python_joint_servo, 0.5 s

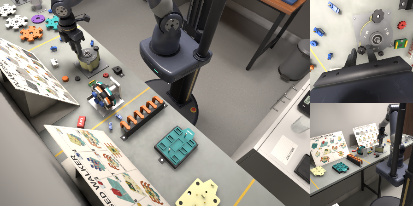R joints 22 34 92 0 54 140, 463 -162 959, 0 0 -100, -31 95 0, 32. Torso joints 528. Base. Camera 627 627 1669, -35 -41 -84, -81 58 6
arm.servo_j([0.381, 0.589, 1.603, -0.003, 0.947, 2.448])
arm.gripper.move(0.032)
torso.move(0.528)
base.move(0.000, 0.000, 0.000)

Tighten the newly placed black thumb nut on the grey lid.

arm.servo_j([0.382, 0.589, 1.605, -0.001, 0.944, 1.414])
